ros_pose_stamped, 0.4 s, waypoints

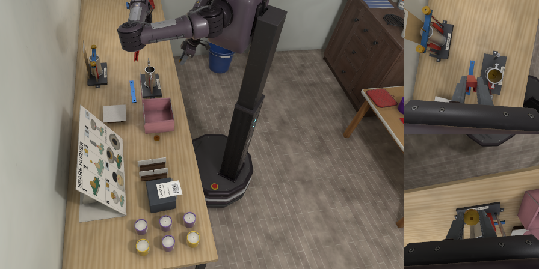R 330 -34 963, 31 24 -92, -56 83 2, 28. L 502 137 1083, 35 -11 -93, -70 -69 -18, 18. Base. Camera -377 1257 2105, 24 -59 -77, -88 -47 9
right_pose: {position: {x: 0.3304, y: -0.0338, z: 0.9632}, orientation: {x: -0.286, y: 0.937, z: 0.069, w: 0.186}}
right_gripper: {position: 0.0283}
left_pose: {position: {x: 0.5018, y: 0.1372, z: 1.0829}, orientation: {x: -0.900, y: 0.396, z: -0.184, w: 0.020}}
left_gripper: {position: 0.0182}
base: {forward: 0.0000, left: 0.0000, turn_left: 0.000}

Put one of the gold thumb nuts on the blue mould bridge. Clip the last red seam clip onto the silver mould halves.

right_pose: {position: {x: 0.3306, y: -0.0342, z: 0.9632}, orientation: {x: -0.288, y: 0.939, z: 0.065, w: 0.179}}
right_gripper: {position: 0.0185}
left_pose: {position: {x: 0.4697, y: 0.0833, z: 1.0545}, orientation: {x: -0.896, y: 0.419, z: -0.133, w: -0.058}}
left_gripper: {position: 0.0002}
base: {forward: 0.0004, left: -0.0004, turn_left: 0.000}
